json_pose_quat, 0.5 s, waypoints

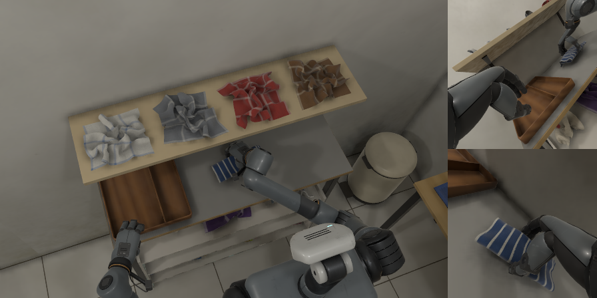R 591 -38 50, 2 0 -100, 99 16 2, 68, tips 17 3 124, 27 87 125, 6 87 125, -16 85 121. L 412 362 143, 46 -22 -86, -79 35 -51, 26, tips 17 -25 123, 25 -67 124, 6 -68 124, -14 -68 121. Base. Camera -73 291 1501, 44 -19 -88, -34 -94 3
{"right": {"position": [0.591, -0.038, 0.050], "rotation": [0.007, 0.649, 0.761, 0.009], "gripper": 0.068, "thumb": [0.017, 0.003, 0.124], "index": [0.027, 0.087, 0.125], "middle": [0.006, 0.087, 0.125], "ring": [-0.016, 0.085, 0.121]}, "left": {"position": [0.412, 0.362, 0.143], "rotation": [0.138, -0.523, 0.811, -0.223], "gripper": 0.026, "thumb": [0.017, -0.025, 0.123], "index": [0.025, -0.067, 0.124], "middle": [0.006, -0.068, 0.124], "ring": [-0.014, -0.068, 0.121]}, "base": [0.000, 0.000, 0.000]}

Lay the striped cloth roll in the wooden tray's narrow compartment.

{"right": {"position": [0.581, -0.030, 0.052], "rotation": [0.007, 0.594, 0.805, 0.014], "gripper": 0.053, "thumb": [0.017, 0.011, 0.124], "index": [0.027, 0.085, 0.125], "middle": [0.006, 0.085, 0.125], "ring": [-0.016, 0.082, 0.121]}, "left": {"position": [0.411, 0.362, 0.143], "rotation": [0.137, -0.523, 0.811, -0.222], "middle": [0.006, -0.067, 0.124]}}
